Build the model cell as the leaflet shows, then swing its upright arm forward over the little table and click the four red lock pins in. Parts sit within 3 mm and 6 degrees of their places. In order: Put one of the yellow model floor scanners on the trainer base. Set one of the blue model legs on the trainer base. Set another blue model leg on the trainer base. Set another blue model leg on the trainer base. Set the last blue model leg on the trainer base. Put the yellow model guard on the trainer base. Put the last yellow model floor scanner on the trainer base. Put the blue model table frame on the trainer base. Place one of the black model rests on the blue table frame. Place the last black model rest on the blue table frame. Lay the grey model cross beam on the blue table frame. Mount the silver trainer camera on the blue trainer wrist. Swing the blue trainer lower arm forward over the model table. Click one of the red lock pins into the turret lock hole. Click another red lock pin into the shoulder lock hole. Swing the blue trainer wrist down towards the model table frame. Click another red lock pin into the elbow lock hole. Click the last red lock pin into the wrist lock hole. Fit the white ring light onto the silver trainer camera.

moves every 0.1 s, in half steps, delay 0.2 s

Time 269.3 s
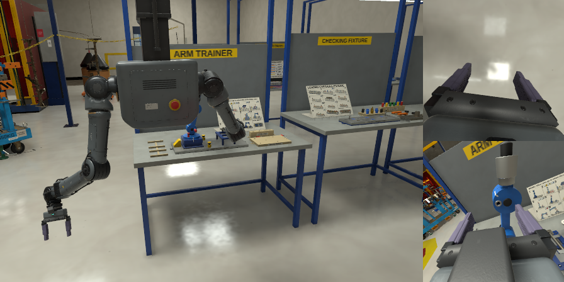C519 R480565740473504596594524525094e533615623 L310722544515591460402508483094e373627534

hold
R502500504
hold
hold
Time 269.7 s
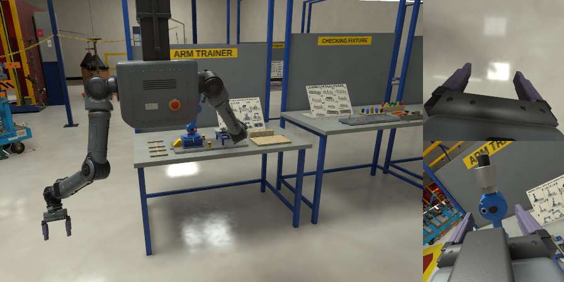C519 R485565743472500596593527526094e534614623 L310722544515591460402508483094e373627534

R495498510
R492498521
R489498533
R487500539
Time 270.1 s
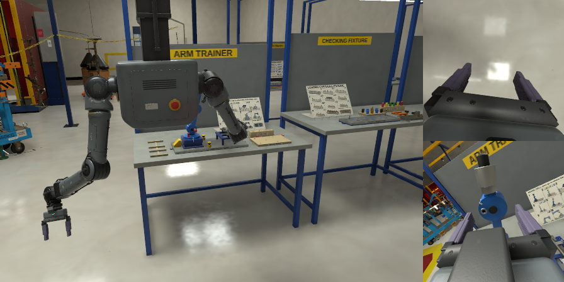C519 R484565745473500596593527526094e532614625 L310722544515591460402508483094e373627534

R491500535
R492500527
hold
R498500504
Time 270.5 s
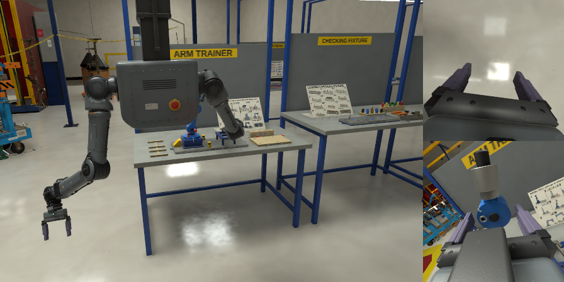C519 R482565752473500596593527526094e529612631 L310722544515591460402508483094e373627534

R500502500
R500500500500500502460
R500500500500500502460
R500500500500500500460
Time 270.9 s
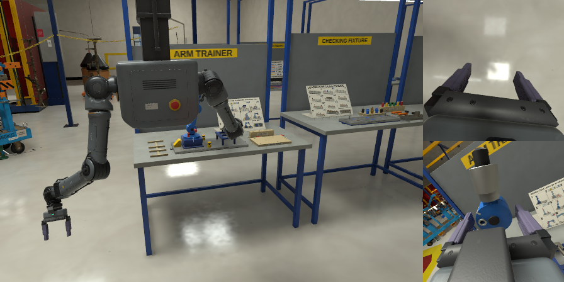C519 R482565753473500596593527526094e529612631 L310722544515591460402508483094e373627534

R500500500500500498460
R500500500500500500460
R500500500500500500490
R500500500500500500490
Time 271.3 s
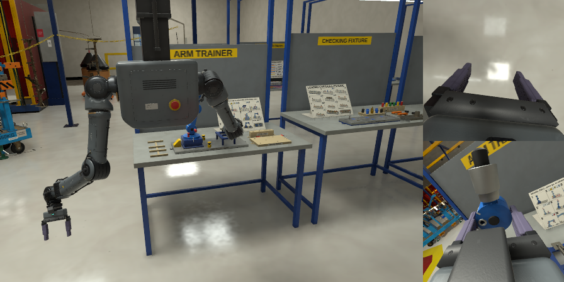C519 R482565753473500596593527526072e529612631 L310722544515591460402508483094e373627534

R500500500500500500490
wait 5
R504500500498500504500
R506502502499500508500
R512504503495500516500
R520508504494500525500
R525510506491500533500
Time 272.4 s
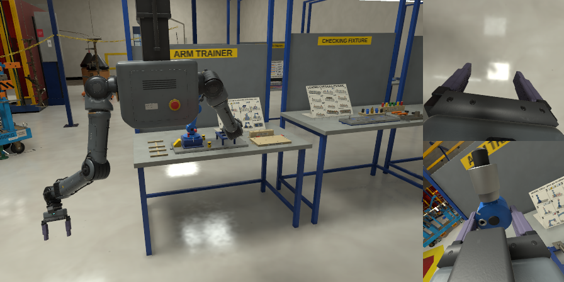C519 R482565753473500596592530526072e528612631 L309722544514591460402508483094e373627534

R529512506489500541500
R529514506487502543500
R529514506488502545500
R529516506488502545500
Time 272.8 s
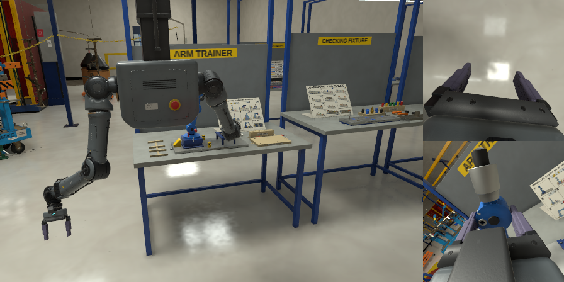C519 R487567755472500596580556523072e523615629 L310722544515591460402508483094e373627534

R529518506487502543500
R529520506487502543500
R527520506488502545500
R525520506488502545500
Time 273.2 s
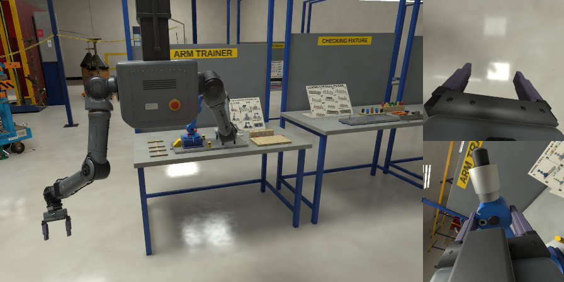C519 R493570757472500596557580516072e518617629 L310722544514591460402508483094e373627534

R525522506487502543500
R524522504487502543500
R522524504488502545500
R520524504488502545500
